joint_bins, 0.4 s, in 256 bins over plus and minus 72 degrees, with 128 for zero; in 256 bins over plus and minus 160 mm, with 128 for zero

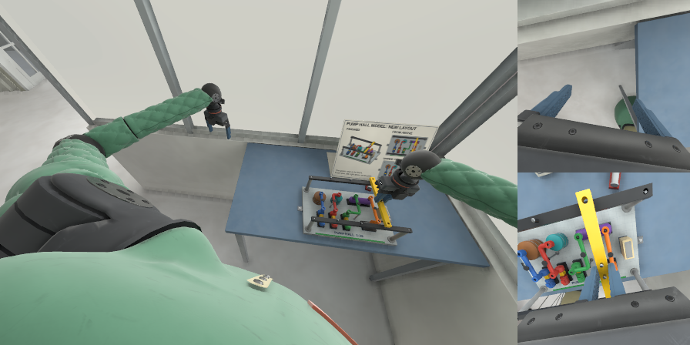R joints 75 52 -93 117 75 -81 44, 660 -203 157, 0 0 -100, 39 -92 0, 17. L joints 19 68 -22 105 70 -94 22, 658 589 169, 0 0 -100, 0 -100 0, 110. Torso joints 801. Base. Camera 128 41 753, 54 31 -78, 50 -86 0

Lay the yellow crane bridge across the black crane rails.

127 128 128 128 127 129 128 19 128 128 128 128 128 128 128 255 128 128 128 128
